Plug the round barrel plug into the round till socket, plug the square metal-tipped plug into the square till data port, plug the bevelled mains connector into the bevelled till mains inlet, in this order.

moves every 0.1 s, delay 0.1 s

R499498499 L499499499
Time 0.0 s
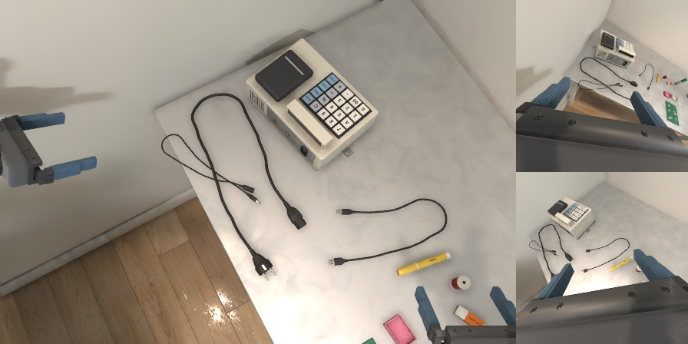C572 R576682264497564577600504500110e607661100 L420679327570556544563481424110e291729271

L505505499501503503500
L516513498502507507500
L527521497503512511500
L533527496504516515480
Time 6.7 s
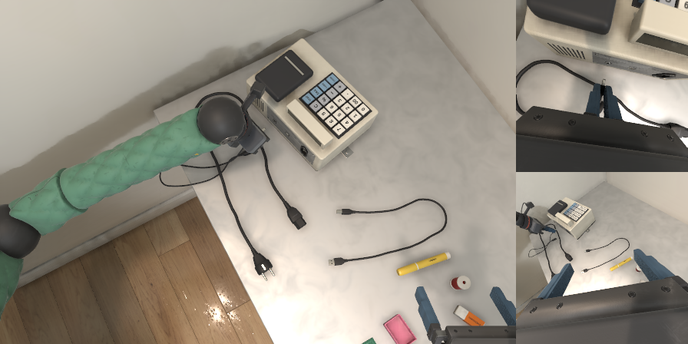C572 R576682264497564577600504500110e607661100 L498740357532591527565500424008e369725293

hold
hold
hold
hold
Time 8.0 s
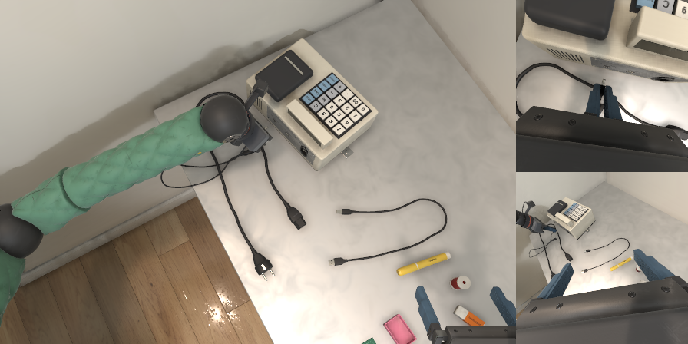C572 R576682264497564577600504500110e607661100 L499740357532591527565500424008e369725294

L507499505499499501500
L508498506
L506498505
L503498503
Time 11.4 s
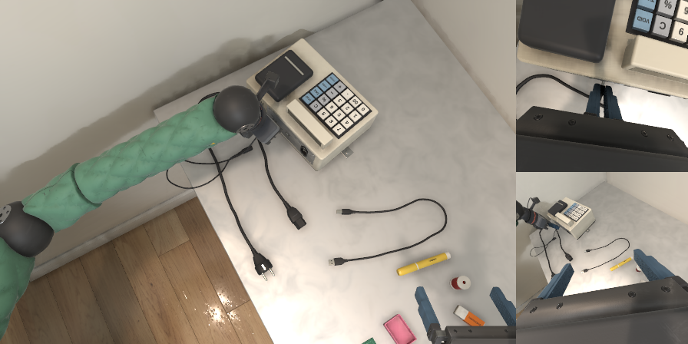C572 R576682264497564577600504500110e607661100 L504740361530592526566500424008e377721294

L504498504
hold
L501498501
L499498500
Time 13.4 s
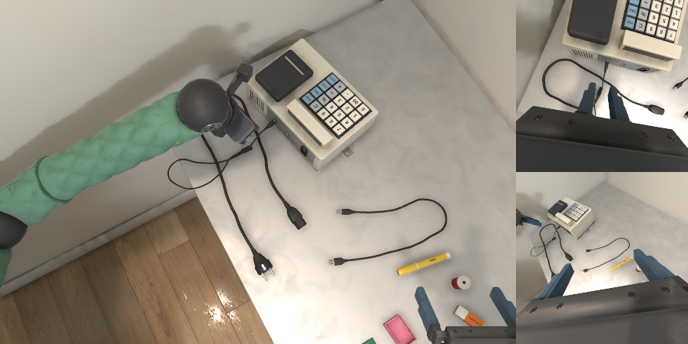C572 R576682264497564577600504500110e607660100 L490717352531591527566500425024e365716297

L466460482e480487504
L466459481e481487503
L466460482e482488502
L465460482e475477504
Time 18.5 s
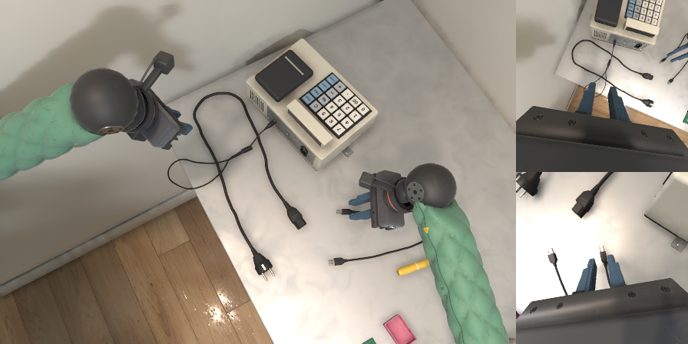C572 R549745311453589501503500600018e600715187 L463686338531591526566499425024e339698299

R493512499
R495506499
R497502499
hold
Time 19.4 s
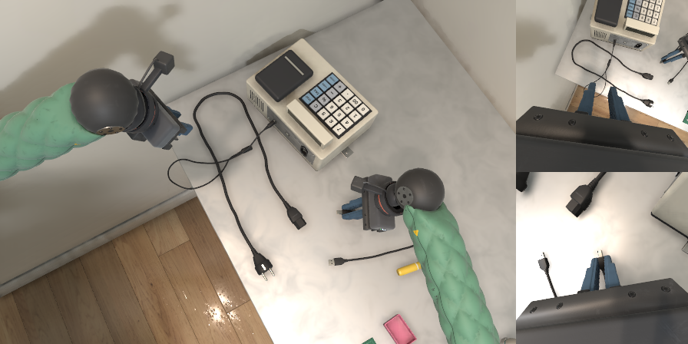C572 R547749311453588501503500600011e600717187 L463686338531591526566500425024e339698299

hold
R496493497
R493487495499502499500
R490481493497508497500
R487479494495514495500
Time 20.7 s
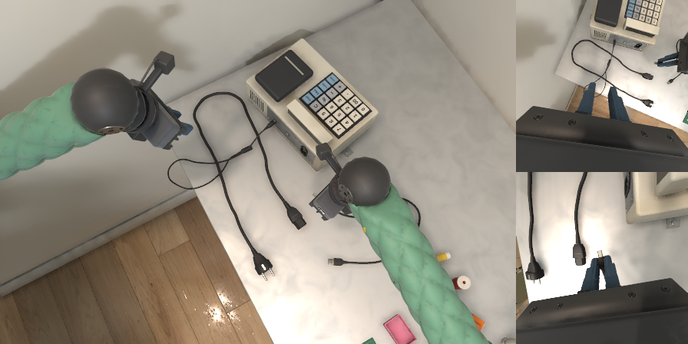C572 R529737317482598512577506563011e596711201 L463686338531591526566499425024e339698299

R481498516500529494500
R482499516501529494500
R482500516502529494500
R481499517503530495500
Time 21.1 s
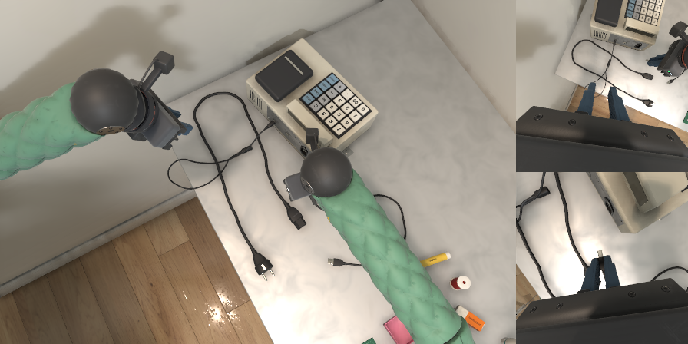C572 R521737324498598518597498524011e589712212 L463686338531591526566500425024e339698299

R482500517505530495500
R483501517506529495500
R483501517507529496500
R482501518508529497500
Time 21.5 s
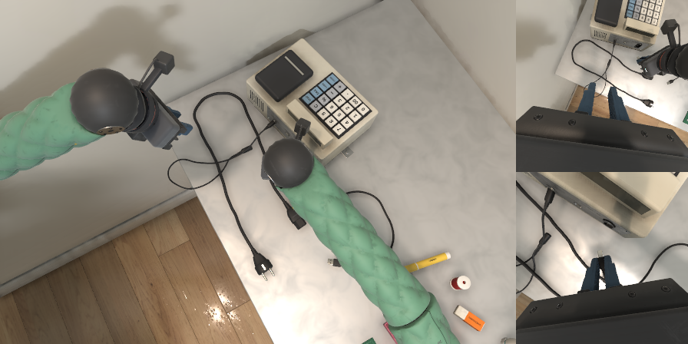C572 R514738332513596523597492478011e581715222 L463686338531591526566500425024e339698299

R483501518509528497500
R483501518509527497500
R483501517510526497500e475504525
R483501517511524498500e481492523
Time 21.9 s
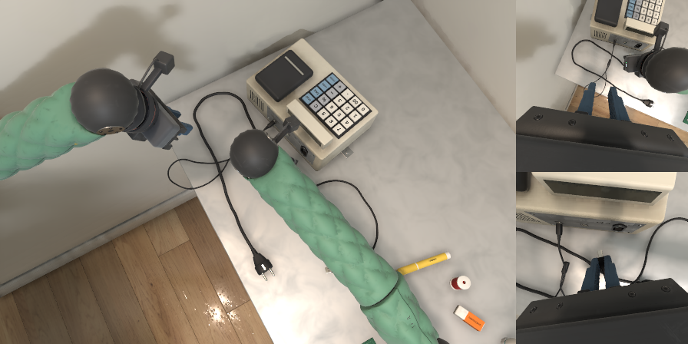C572 R507740340527592528580494440011e571717232 L463686338531591526566499425024e339698299

R486500514509519498500e487483520
R491499511507513499500e490483516
R500499510504507500500e493491510
R508499509
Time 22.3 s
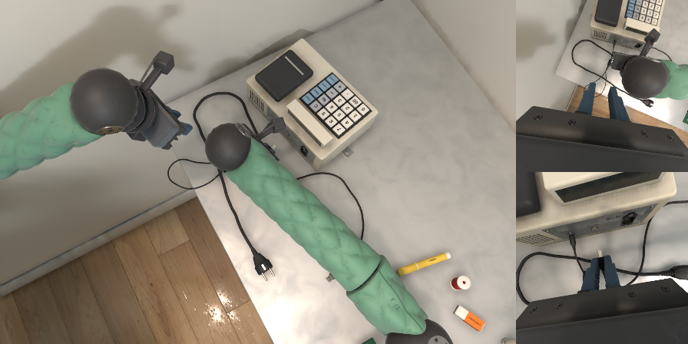C572 R503740346535588530565500424011e568710238 L463686338531591526566499425024e339698299

R508499506
R504498503
hold
hold
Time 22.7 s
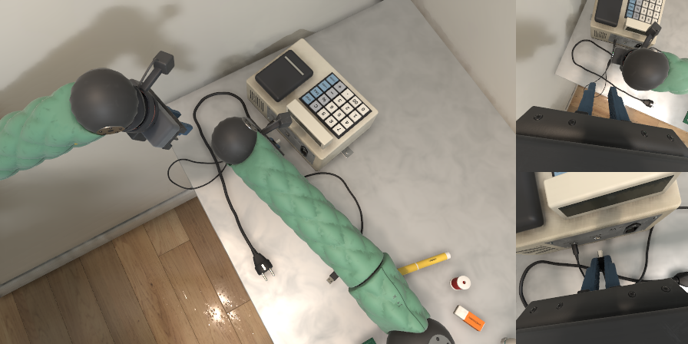C572 R506740348535589530565500424011e568710238 L463686338531591526566499425024e339698299

hold
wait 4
R499499500
hold
hold
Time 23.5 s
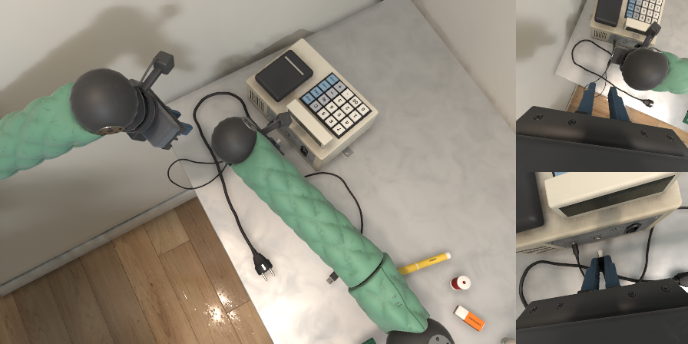C572 R506740349535589530565500424011e568710238 L463686338531591526566499425024e339698299

hold
R504499503
R508499506
R508498506
R506498505
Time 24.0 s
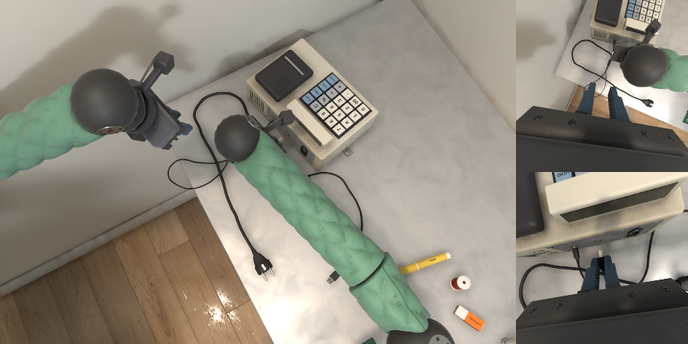C572 R508741350535589530565500424011e569710238 L463686338531591526566499425024e339698299

R504498503
hold
R500498500
R500498500
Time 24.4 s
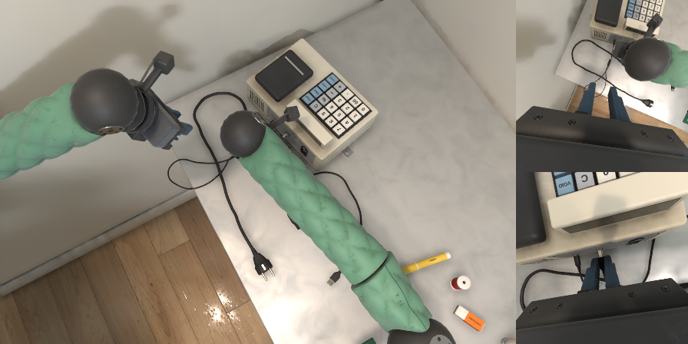C572 R510741352535589530565500424011e569709238 L463686338531591526566499425024e339698299

R500498500
R501498500
R501498501
R501499502
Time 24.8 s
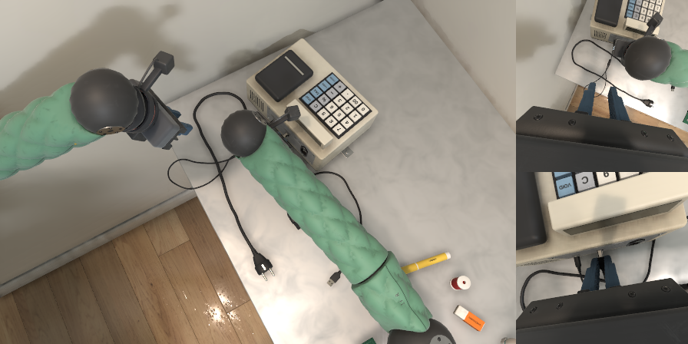C572 R510740352535589530565500424011e569709238 L463686338531591526566499425024e339698299

hold
hold
R501499502
R503499503
R504499504
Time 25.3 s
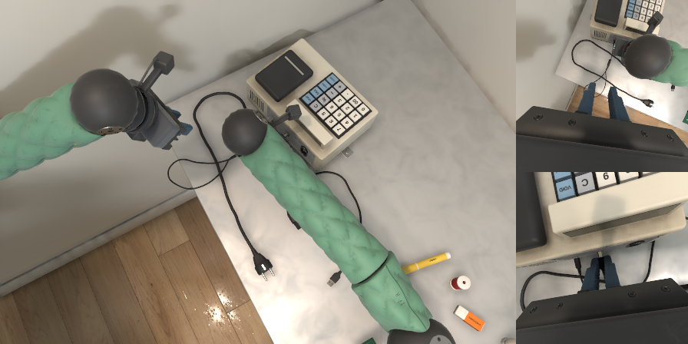C572 R511740353535589530565500424011e569709238 L463686338531591526566499425024e339698299

R505499505
R506499506501500499500
R506499506
R504499505
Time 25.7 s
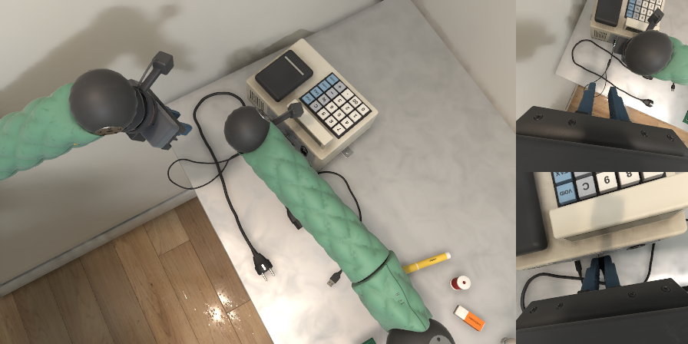C572 R512740353535589529565499424011e568709238 L462686338531591526566499425024e339698299

R504499504
R502499502
R500499501
R500499500
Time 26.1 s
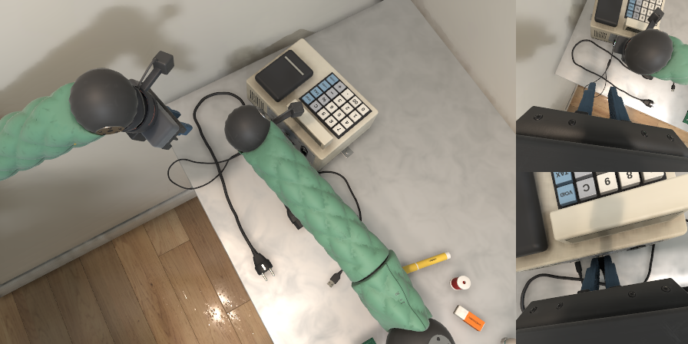C572 R512740354535589529565499424011e568709238 L463686338531591526566499425024e340698299

hold
hold
R499498499500500500500
hold
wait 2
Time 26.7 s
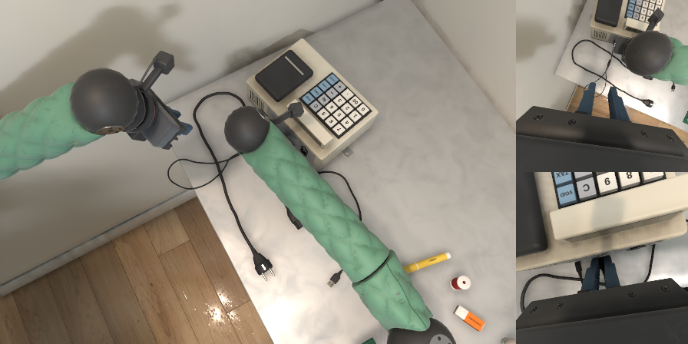C572 R512740354535589530565499424011e569709238 L463686338531591526566499425024e339698299

R499498499500500500513
hold
hold
hold
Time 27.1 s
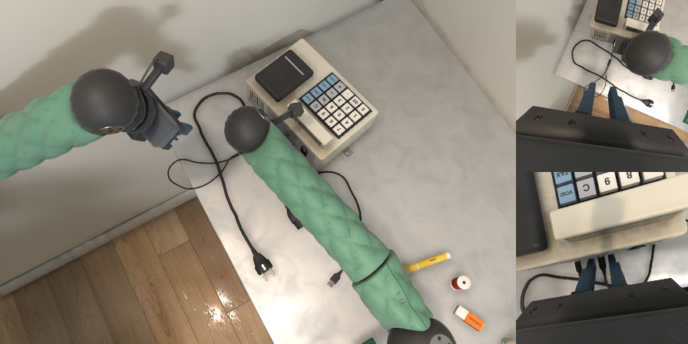C572 R512740353535589530565499424024e569709238 L463686338531591526566499425024e339698299

R497494497
R493483493501500500500
R490473486
R490468474
R493469463e514480492
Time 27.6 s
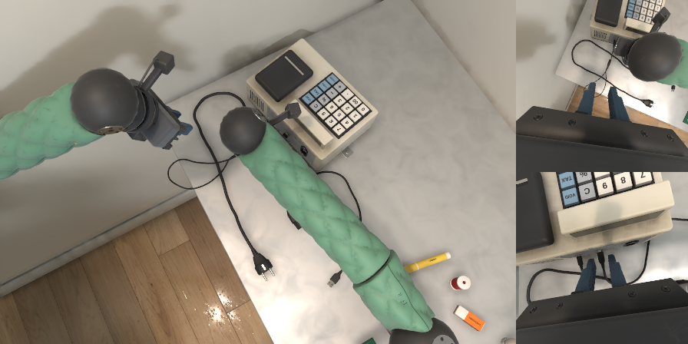C572 R509733349535588531565500424024e571706237 L463686338531591526566499425024e339698299

R499476455e522476484
R505482451e526475478
R508487449e527478474
R508488450e525474474
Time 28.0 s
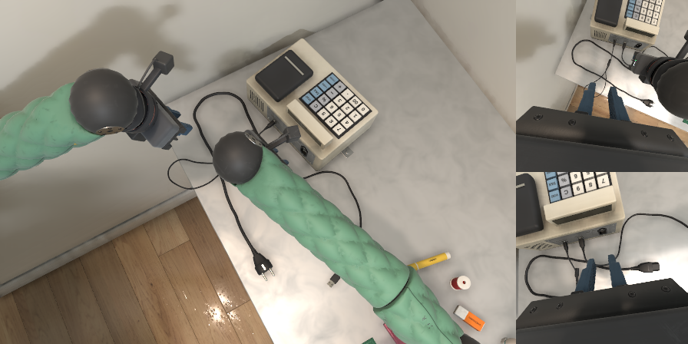C572 R510723329536588531565501424024e583694226 L463686338531591526566499425024e339698299

R507488450e522479474
R507487450e520488473
R507488450e521482471
R508488449e519480470
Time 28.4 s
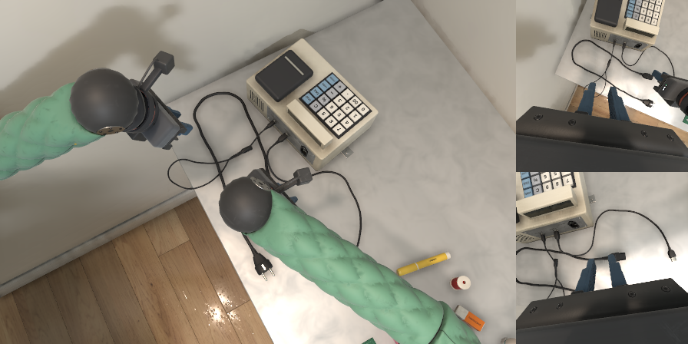C572 R513719308535588531565501424024e594685213 L463686338531591526566499425024e339698299

R508487450e517489470
R507487449e516494469
R508490449e516498468
R508488452e513496469
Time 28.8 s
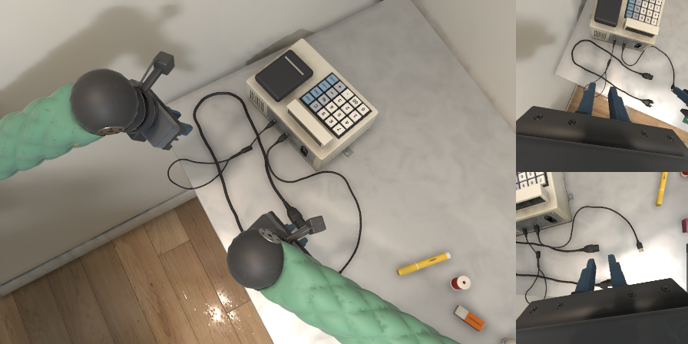C572 R517714289535588531565501424024e600681202 L463686337531591526566499425024e339698299

R505491462e509499477
R503492474
R501498487
hold
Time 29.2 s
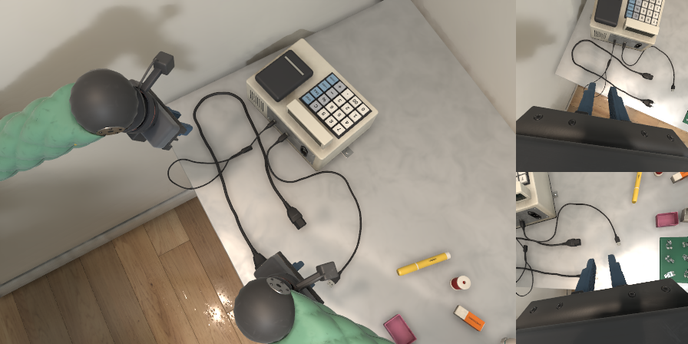C572 R520711272535588531565501424024e605679190 L463686337531591526566500425024e339698299

hold
hold
L505506496500508501500
L512514492499516501500
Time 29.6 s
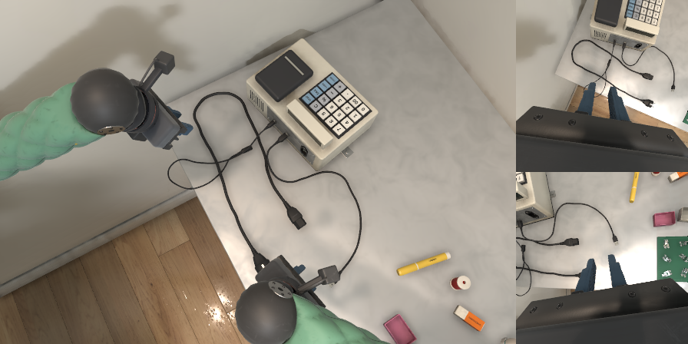C572 R520711272535589530565500424024e606679189 L463686338531591526566499425024e339698299

L518521489498524500500
L521524488499528498506
R499498499 L523526487499530497500
L522527487500531496509
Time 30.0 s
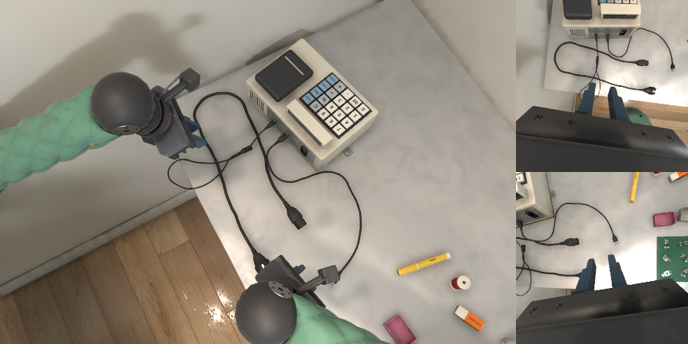C572 R520711272535589530565500424024e606679189 L471695334538592513537498407028e342703299

L522527487501531494500
L522526487501530492506e517529494
L522525487502530491500e518530493
L523527487503530490506
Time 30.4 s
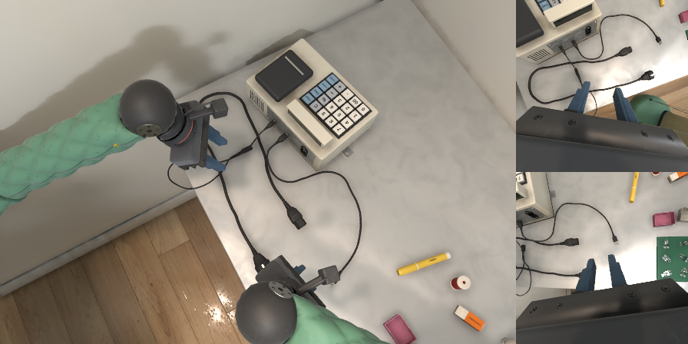C572 R520711272535589530565500424024e606679189 L481707329547588494491498400043e347713297

L523527487503529488500
L522526487504527486500
L522526487505527485500
L522526487505526485500
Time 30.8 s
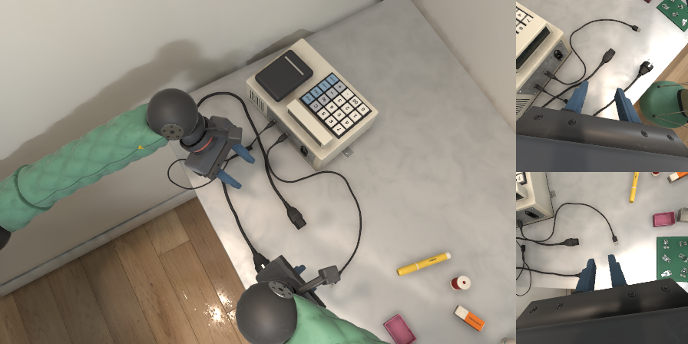C572 R520711272535589530565500424024e606679189 L491720323555580476450508414049e354725293

L523527487505524484500
L522525488505521484500
L517519490504515487500
L512514492503511490500
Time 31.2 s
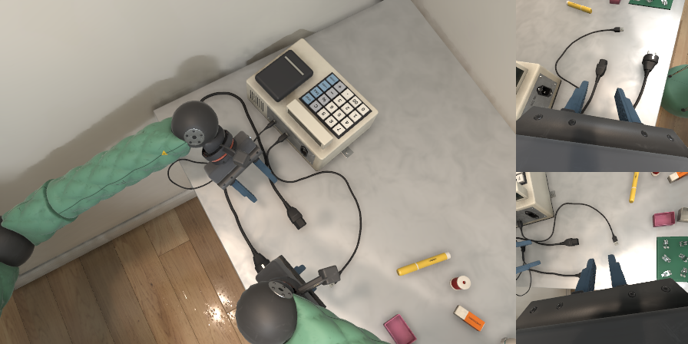C572 R520711272535589530565500424024e606679189 L502731318560569460427528438049e362737289

R498498499 L506506495502506495500
L502503497501503498500
hold
hold
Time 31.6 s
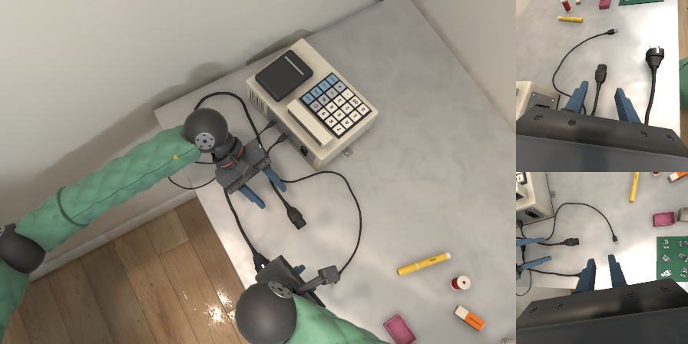C572 R520711272535589530565500424024e605679190 L506736316562565455423537448049e365741286

hold
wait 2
L500498500
hold
hold
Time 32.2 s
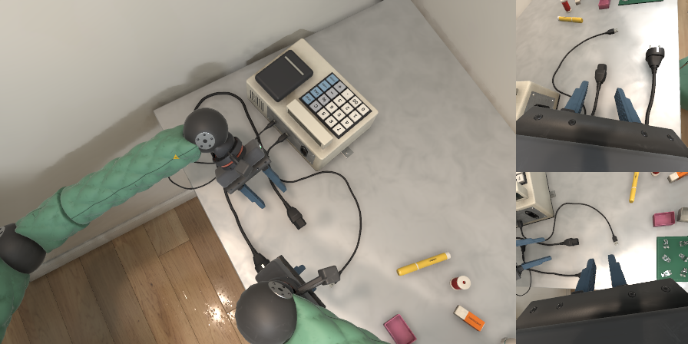C572 R520711272535589530565500424024e605679189 L506736316562565455423537448049e365741286

hold
L508511497500499500467
L516522495e518512492
L517524495
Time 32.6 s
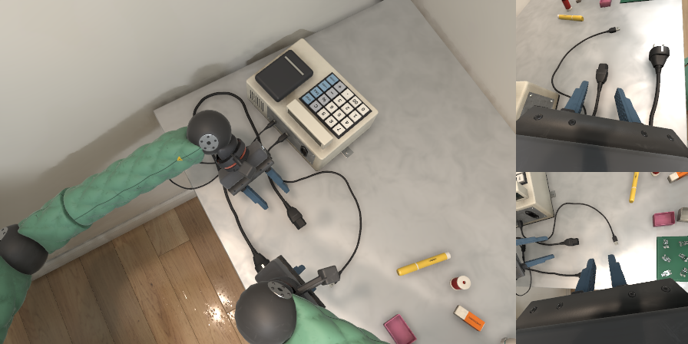C572 R520711272535589530565500424024e606679189 L508740316562565456424537447043e366742286

L512518496
L506511498
L503506497
L501501498
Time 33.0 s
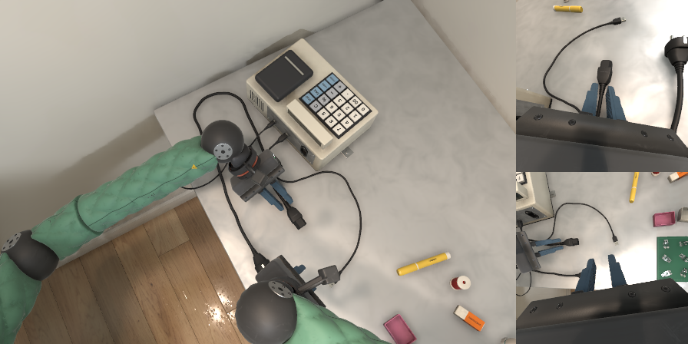C572 R520711272535589530565500424024e605679190 L513748315562565456424537447016e371746283

hold
L500499499500500500484
hold
hold
hold
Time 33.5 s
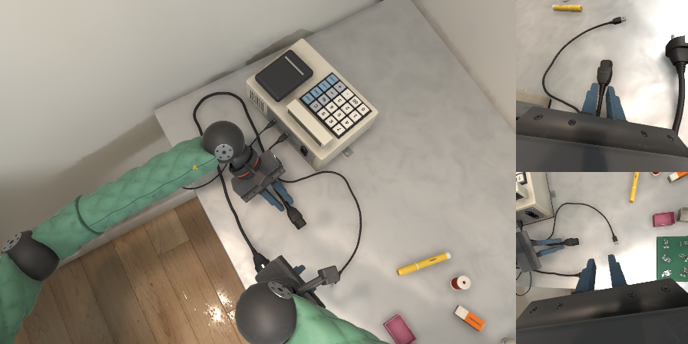C572 R520711272535589530565500424024e605679189 L513748315562565456424537447009e371746283

hold
hold
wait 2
L499490499
L499482499499498500500
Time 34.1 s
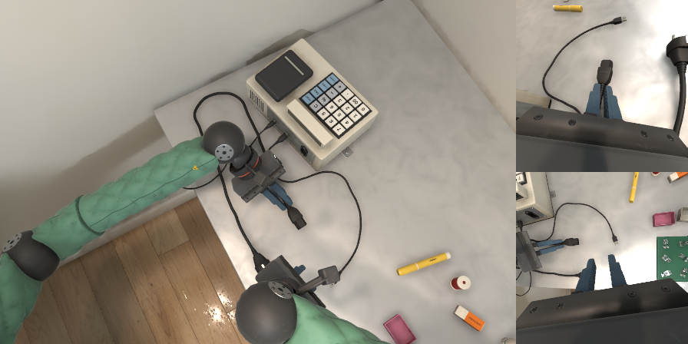C572 R520711272535589530565500424024e605679189 L514748315562565456424537447008e371746283

L498478502496493501500
L496480505492487503500
L493483508488481504500
L492489510486478504500
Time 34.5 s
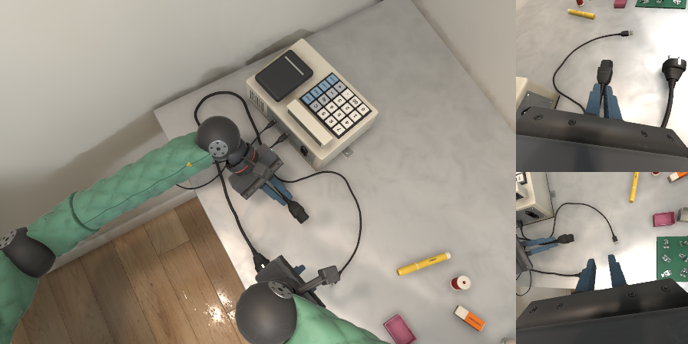C572 R520711272535589530565500424024e605679190 L513739316566563460431529433008e370743285

L492493511484476504500
L494495509483476503500
L494497507482477502500e493515492
L495498505482478501500e495517490
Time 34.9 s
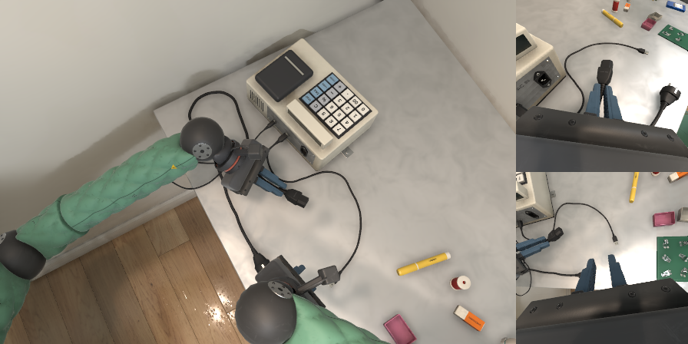C572 R520711272535589530565500424024e605679189 L510737321575558470459506409008e363746283

L496499505481478501500
L496499505480478500500
L496499505479479499500
L496499504478480498500
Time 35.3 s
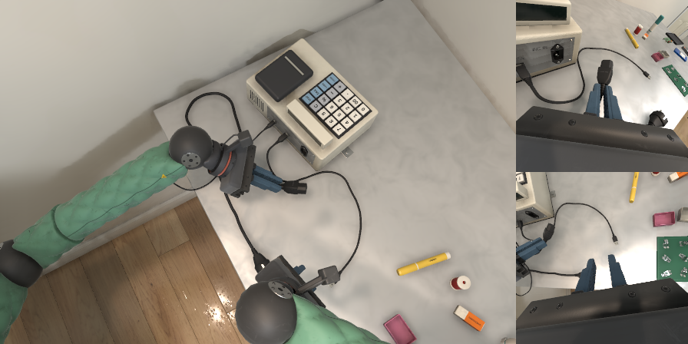C572 R520711272535589530565500424024e605679189 L509737323583551480491477403008e359753279

L496500504478480497500
L495499505478481496500
L496499505477482495500
L496500504476483495500e504521483
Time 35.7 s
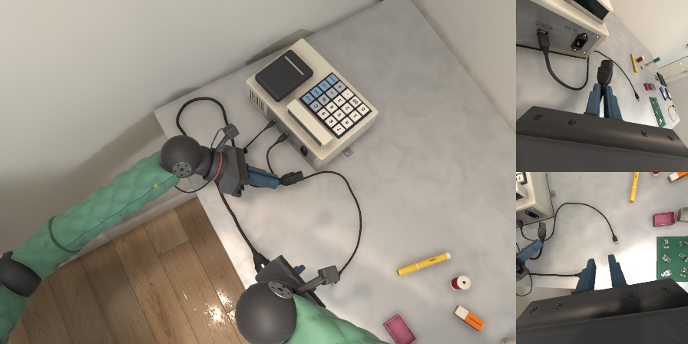C572 R520711272535589530565500424024e605679189 L507738326591541490518442420008e356762273

L496500504476483494500
L496499504476484493500
L496500505477486493500
L496500505479488493500
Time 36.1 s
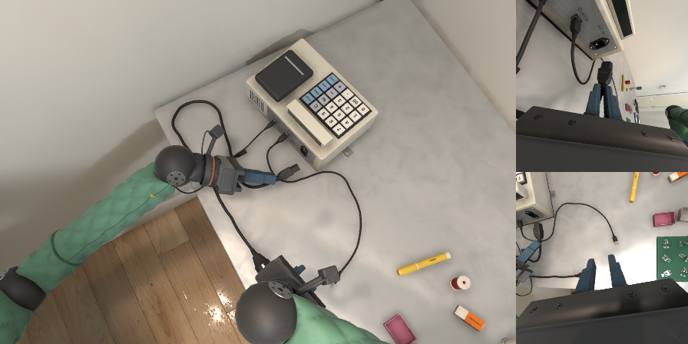C572 R520711272535589530565500424024e606679189 L506738328595531498526419448008e356769266

L497499504482491494500
L498499503487494496500
L502498503493496498500
L504498504
